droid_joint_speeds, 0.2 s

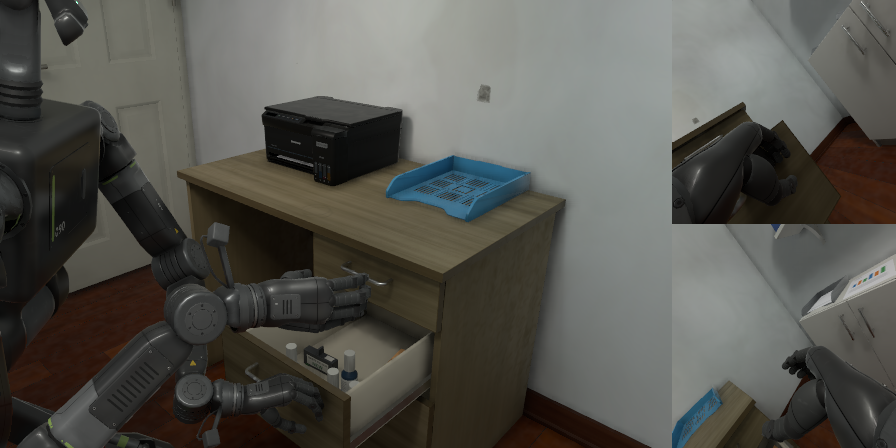R joints 24 33 -17 127 -157 40 -86, 543 -119 472, 45 87 -22, 89 -44 9, 80, tips 15 -1 124, 21 94 126, 4 94 126, -13 94 122, -27 95 107. L joints 40 2 -91 66 -49 -84 113, 497 -29 116, 66 12 -74, -73 -13 -67, 27, tips 15 -27 124, 21 -68 125, 4 -69 125, -12 -66 121, -26 -68 108. Torso joints 159. Camera 528 -878 884, 2 92 -39, 100 -2 0

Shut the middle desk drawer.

[0.01, -0.01, -0.01, -0.01, -0.01, 0.00, 0.00, 0.16, 0.000, 0.000, 0.000, 0.000, 0.000, 0.000, 0.000, 0.000, 0.000, 0.000, 0.000, 0.000, 0.000, 0.000, 0.000, 0.21, 0.27, 0.00, -0.01, 0.16, 0.26, 0.14, 0.70, 0.000, 0.000, 0.000, 0.000, -0.008, 0.000, 0.000, 0.000, 0.000, 0.000, 0.000, 0.000, 0.000, 0.000, 0.000, 0.002]
